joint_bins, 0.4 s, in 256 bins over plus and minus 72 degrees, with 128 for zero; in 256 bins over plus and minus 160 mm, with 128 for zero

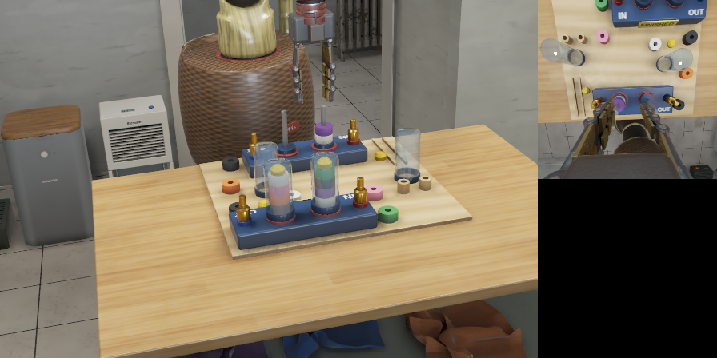R joints 19 2 33 100 -2 45 8, 489 -182 190, 1 -1 -100, -43 -90 0, 52. Torso joints 291. Base. Camera 1724 -1244 769, -72 54 -44, 62 78 -6

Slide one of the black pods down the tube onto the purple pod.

142 141 124 114 128 133 109 101 128 128 128 128
